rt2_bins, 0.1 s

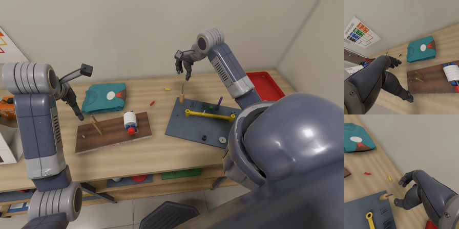R 537 -421 212, -1 0 -100, 100 -10 -1, 44, tips 15 18 125, 24 76 125, 6 77 126, -10 40 66, -21 39 59. L 571 34 259, 0 0 -100, -100 0 0, 96, tips 15 12 123, 21 -106 124, 4 -106 125, -13 -107 122, -28 -104 102. Base. Camera 95 -44 674, 49 -34 -80, -57 -82 0

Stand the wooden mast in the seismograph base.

0 128 128 126 128 128 128 137 128 128 128 128 128 128 128 128 128 128 128 128 128 128 128 128 128 128 128 128 128 0 128 128 128 128 128 128 128 128 128 128 128 128 128 128 128 128 128 128
